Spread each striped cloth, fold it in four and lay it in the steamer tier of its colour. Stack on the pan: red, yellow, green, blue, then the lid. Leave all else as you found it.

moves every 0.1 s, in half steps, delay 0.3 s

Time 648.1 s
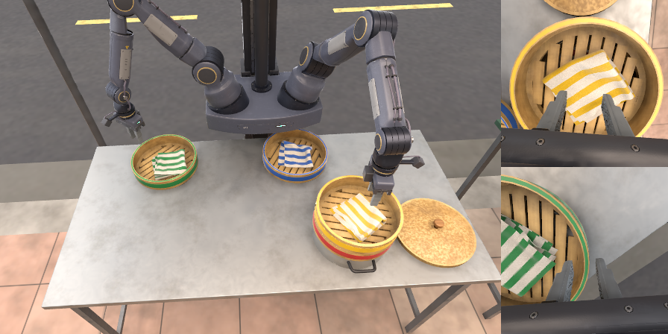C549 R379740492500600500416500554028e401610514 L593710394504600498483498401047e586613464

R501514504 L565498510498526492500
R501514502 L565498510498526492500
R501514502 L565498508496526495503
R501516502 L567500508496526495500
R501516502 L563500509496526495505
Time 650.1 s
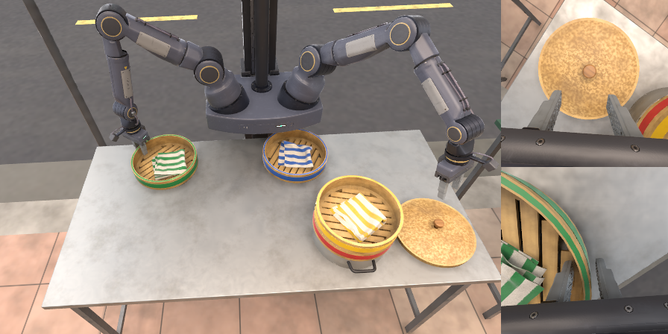C549 R379759492500600500416500554028e389624506 L651716402515597481416502446058e611622475

R501500502498500501472
hold
hold
hold
hold
hold
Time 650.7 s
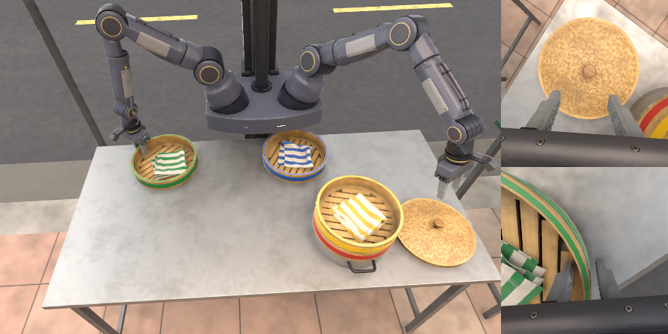C549 R380759492500600500416500554023e389624507 L651716402515597481416502446061e612622475

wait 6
R499494502
R499488502
R500482500
R502480499499500498500
R502480501
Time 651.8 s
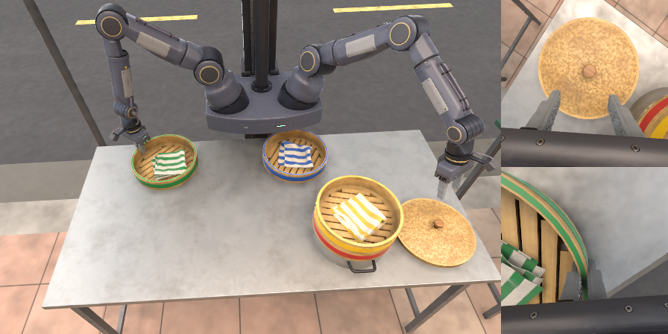C549 R379758492499600500416499554006e390623507 L651716402515597481416502446061e611622475

R502478501499500496500
R503476497
R503476489
R504472478
R508470471
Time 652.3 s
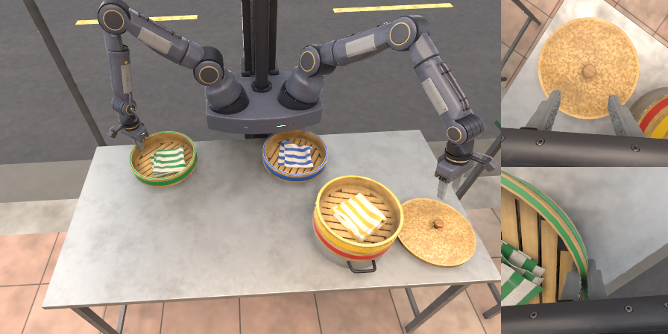C549 R379754492500600500416500554006e392620509 L651716402515597481416502446061e611622475

R510466462
R510464455
R509466454
R510466449
R512466449
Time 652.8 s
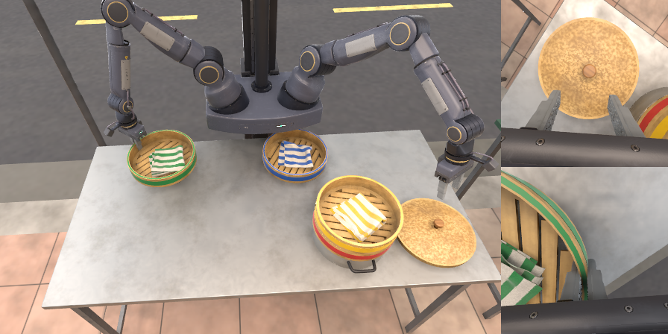C549 R381745484500600500416500554006e398613508 L651716402515597481416502446061e611622475

R513466450
R512468455
R513472459
R513474465
R516476468
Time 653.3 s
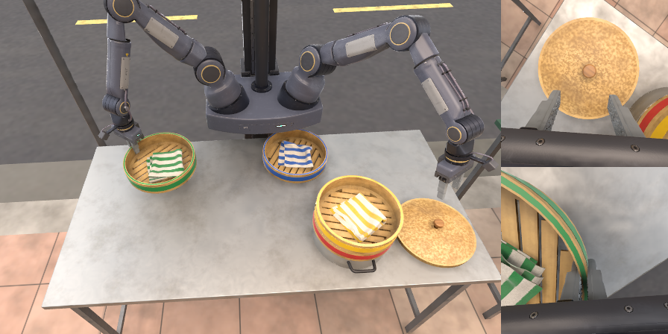C549 R384736470500600500416500554006e402609504 L651716402515597481416502446061e611622475

R520476469
R525474472
R530474473
R534476473
R539476476
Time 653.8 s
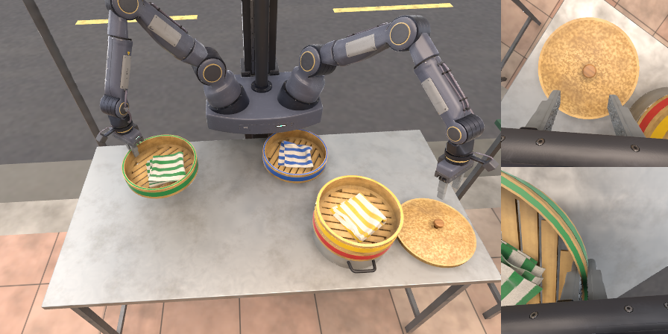C549 R388730460500600500416500554006e406607502 L651716402515597481416502446061e611622475

R543476477
R547474476
R547476476
R550476477
R554476478
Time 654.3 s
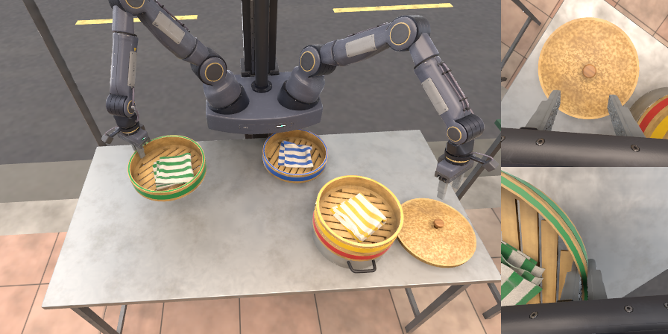C549 R398723453500600500416500554006e411603501 L651716402515597481416502446061e611622475

R557478479
R559480481
R561480480
R561480480
R561480482
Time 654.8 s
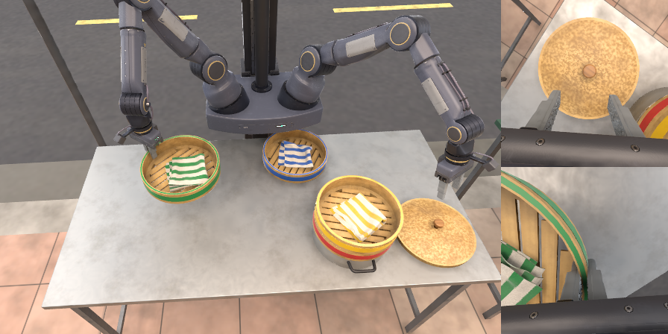C549 R413717446500600500416500554006e415601499 L651716402515597481416502446061e611622475

R560482483
R561484482
R561486482
R560486483
R556488484
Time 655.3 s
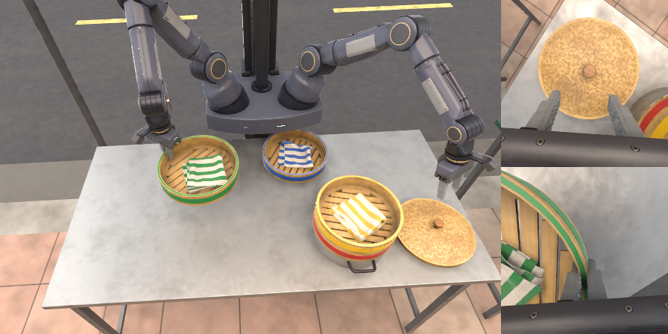C549 R429713441500600500416499554006e418600496 L652716402515597481416502446061e611622475

R535492492
R512496499
R501498502
hold
hold
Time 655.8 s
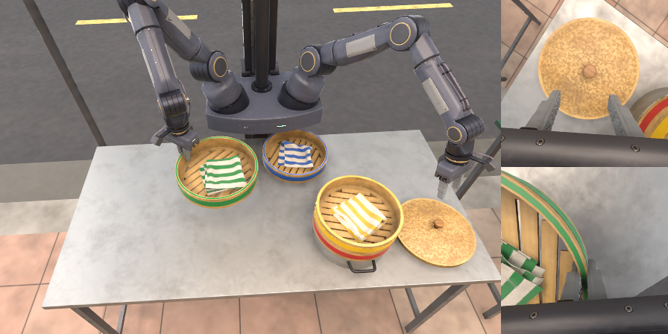C549 R442710437500600501416499554006e419600492 L652716402514597481416502446061e611622475

hold
hold
R498498501
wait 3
R526496495
R548494486
R556494484
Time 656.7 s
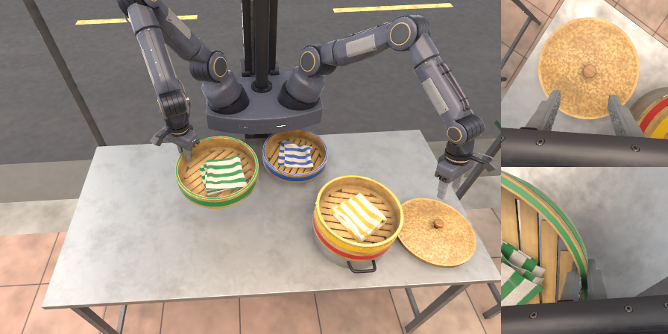C549 R442710437500600500416500554006e419600492 L652716402514597481416502446061e612622475

R556494484
R554496484
R552496485
R554498484
R556498484
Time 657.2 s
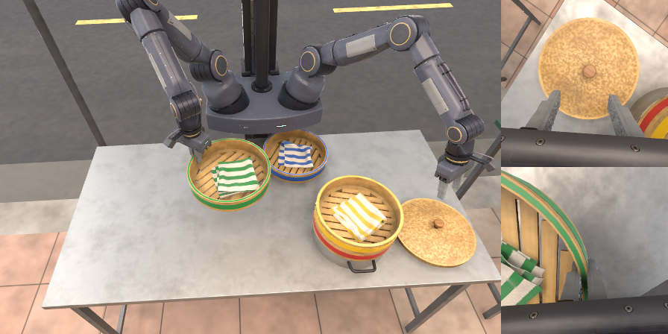C549 R455710433499600501416499554006e421603483 L652716402514597481416502446061e611622475

R556498484
R558498483
R558498485
R558496485
R560496485
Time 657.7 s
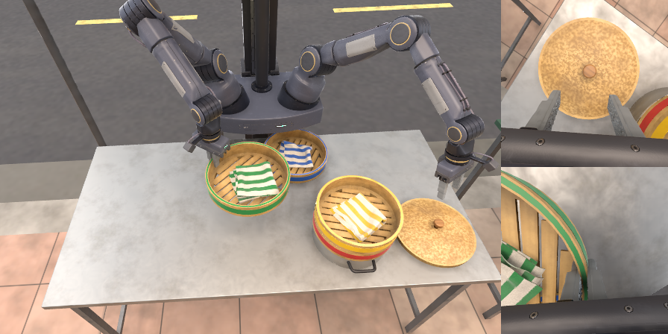C549 R470710428499600501416499554006e426606473 L652716402515597481416502446061e611622475

R558498485
R561498487
R561496487
R561496487
R559498487
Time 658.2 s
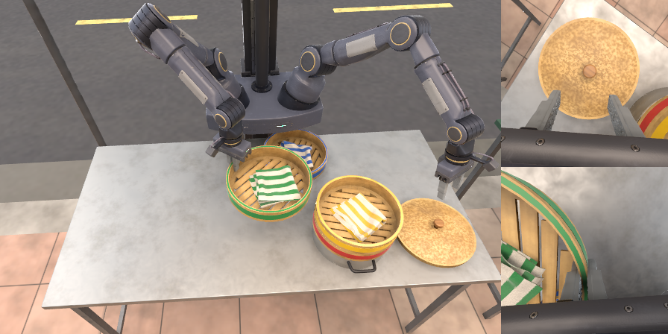C549 R486710424499600501416499554006e435609463 L652716402514597481416502446061e611622475

R561498487
R557498488
R557496488
R557496488
R557496490
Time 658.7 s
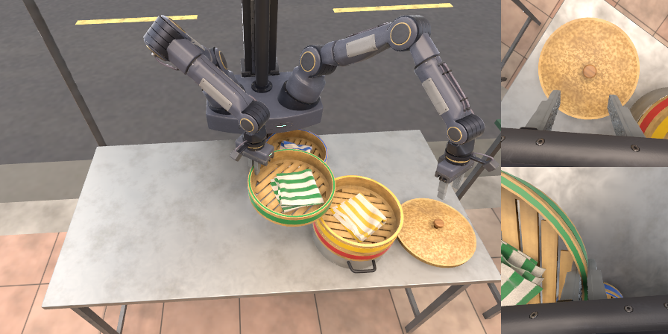C549 R503710419499600501416499554006e446614454 L652716402514597481416502446061e611622475

R554498491
R553498489
R551496489
R549496490
R547496490
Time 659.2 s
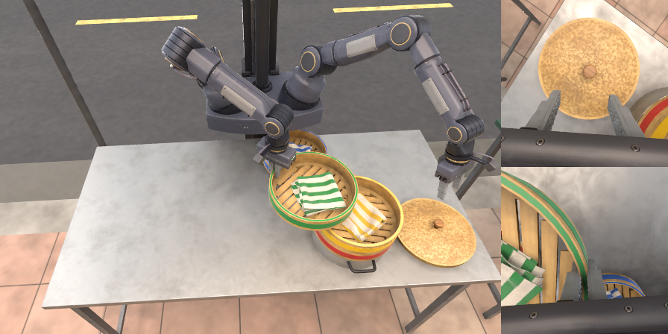C549 R519710416499600501416499554006e458618449 L652716402514597481416502446061e611622475

R545498491
R543498492
R541496492
R538496493
R536496494
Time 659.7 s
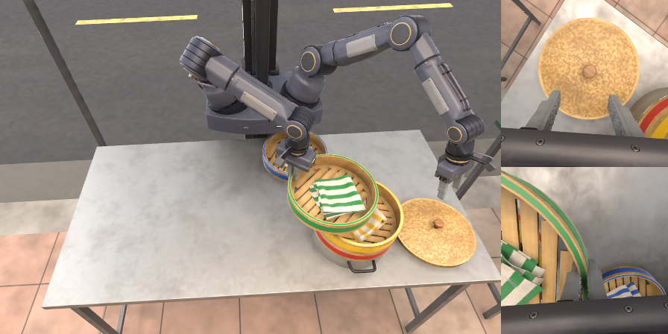C549 R533710413500600501416499554006e469623446 L652716402514597481416502446061e611622475

R531496493
R529498494
R527502494
R526504495
R524506495
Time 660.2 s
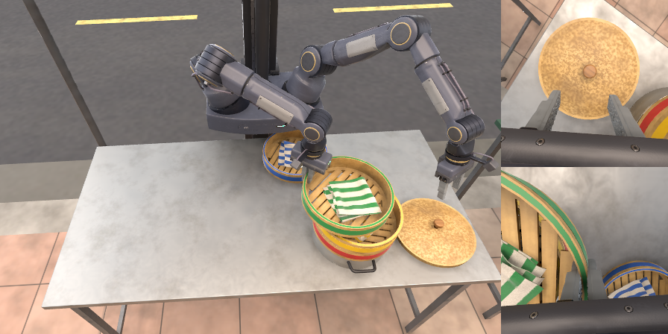C549 R543710410500600501416499554006e477627445 L652716402514597481416502446061e611622475

R522508496
R522512498
R520510496
R516510497
R508504500
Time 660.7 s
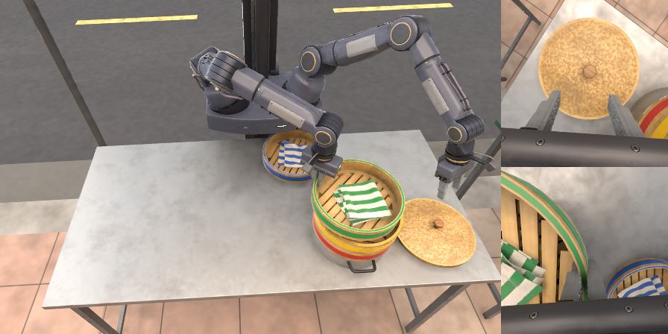C549 R550712409500600501416499554006e484632444 L652716402514597481416502446061e611622475

hold
hold
hold
hold
R498496501
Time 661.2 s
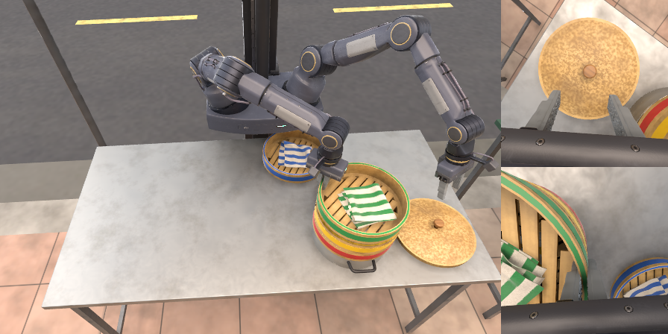C549 R553714408500600501416499554006e486634444 L652716402514597481416502446061e611622475

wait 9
R501500502
R502502501497500497500
hold
R501500502
R499502502
R498504501
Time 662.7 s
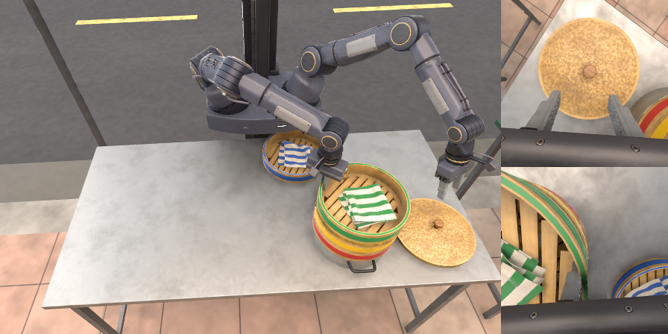C549 R554715408500600500416500554006e487634444 L652716402514597481416502446061e611622475

R498502501
R498502501
R499502502
R499502502
R499502502
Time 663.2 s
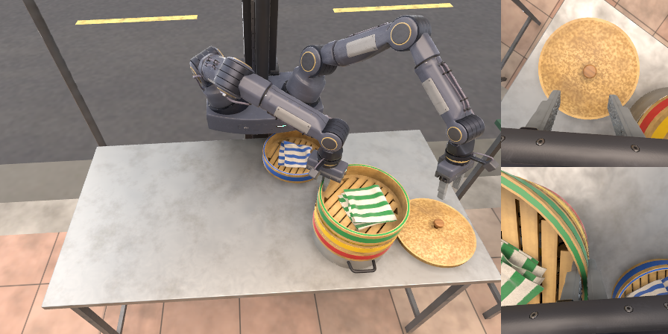C549 R554716408500600500416500554006e487635444 L652716402514597481416502446061e611622475

R498504501
R498504501
R499502502
R499502502
R498502501
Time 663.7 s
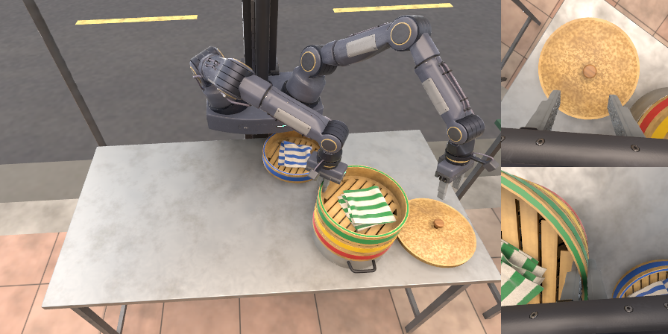C549 R554718408500600500416500554006e487636443 L652716402514597481416502446061e611622475

R498504501
R498496501
hold
hold
hold
hold
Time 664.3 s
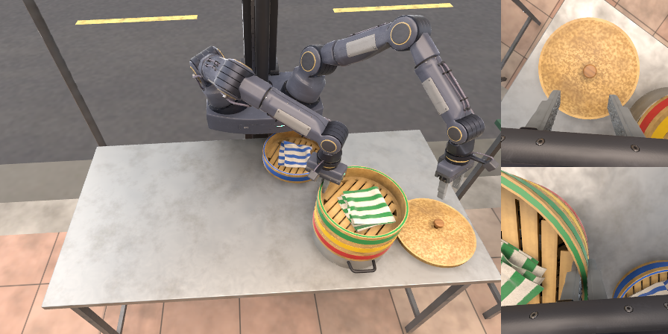C549 R554719408500600500416500554006e487636443 L652716402514597481416502446061e611622475

hold
R501498502500500500522
hold
hold
hold
hold
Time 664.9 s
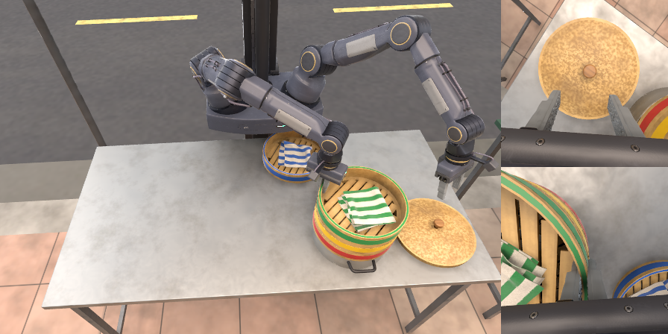C549 R554719408500600500416500554006e487636443 L652716402514597481416502446061e611622475

hold
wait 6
R497482503
R497464503
R497456503
R496456501
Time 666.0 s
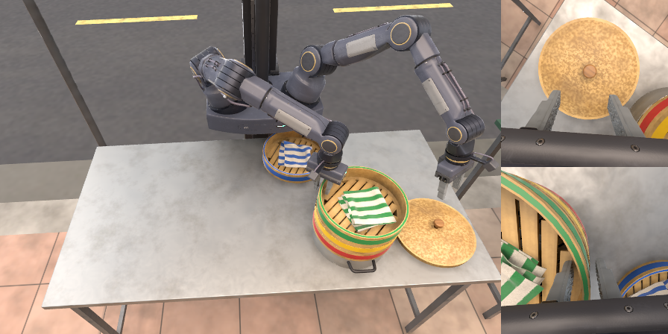C549 R554717408500600500416500554028e487636443 L652716402514597481416502446061e611622475

R496456501
R499456502
R499456502
R497462503
R496474501
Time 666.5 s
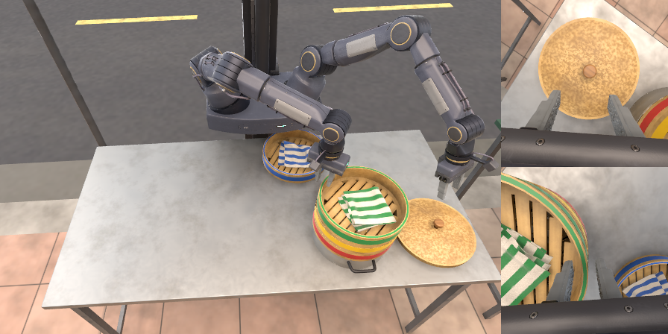C549 R554706408500600500416500554028e486631445 L652716402514597481416502446061e611622475

hold
hold
hold
hold
hold
R497500503
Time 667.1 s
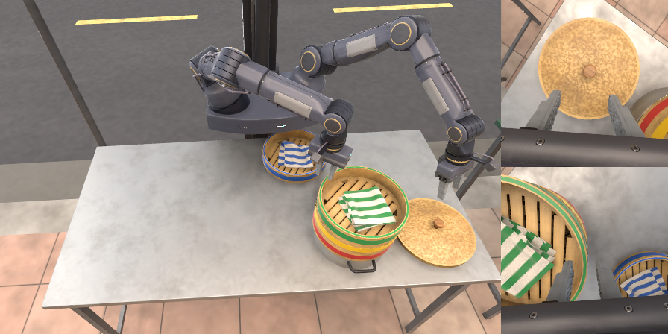C549 R553700408500600500416500554028e486629446 L652716402514597481416502446061e611622475

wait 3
R476498519500488500500
R455500538500476500500
R446500543500472500500
R448500544500470500500
R452500543500470500500
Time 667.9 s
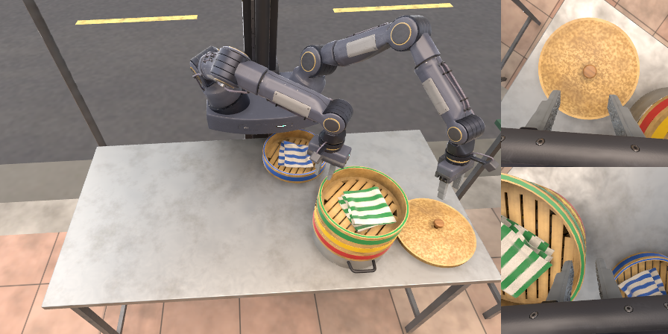C549 R550701411500600500413500549028e480626447 L652717402514597481416502446061e611622475

R454500542500472500500
R455502540502472499500
R458504541502472499500
R460504543500472500500
R464504542500472500500
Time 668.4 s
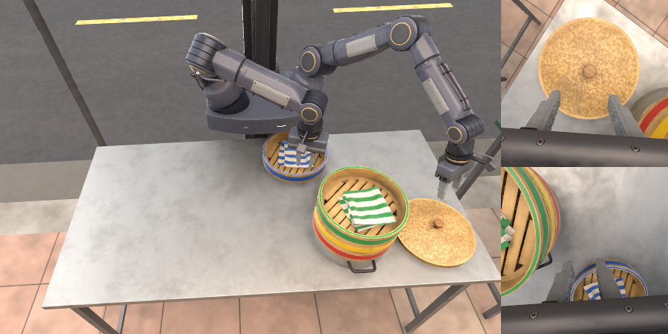C549 R537701422500600499403500523028e466618449 L652716402514597481416502446061e611622475

R467508543500470500500
R469512542500472500500
R467520543501472502500
R467528543501472502500
R469534542500472500500
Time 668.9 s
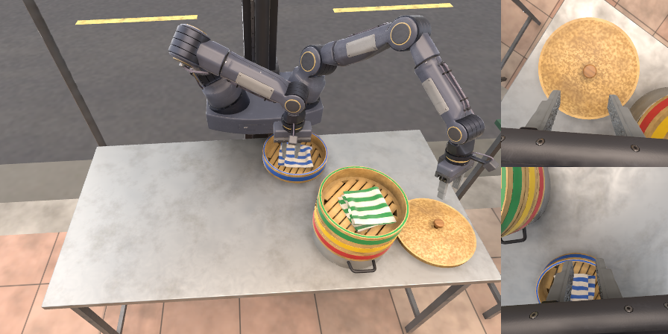C549 R527704433501600500400500495028e456614452 L652716402514597481416502446061e611622475

R470536542500470500500
R471542544502470499500
R474544541502472499500
R478546540500472500500
R481546537500472500500
